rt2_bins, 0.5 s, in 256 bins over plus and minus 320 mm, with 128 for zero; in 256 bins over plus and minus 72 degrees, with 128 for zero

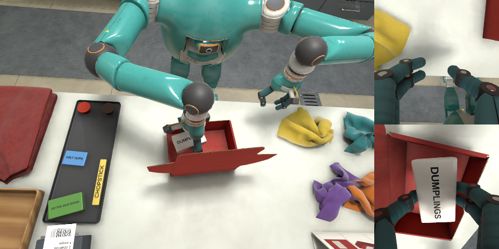R 556 -55 121, 1 1 -100, -92 -38 -1, 51, tips 0 -34 145, 12 34 146, -12 34 146. L 416 226 136, 5 0 -100, -1 -100 0, 34, tips 0 26 145, 12 -25 146, -12 -25 147. Base. Camera 807 -104 742, -44 6 -90, -2 100 7

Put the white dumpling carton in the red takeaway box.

0 129 166 127 128 128 103 183 128 128 128 128 128 128 128 128 128 128 128 128 128 128 128 187 128 128 128 128 128 128 128 128 128 128 128 128
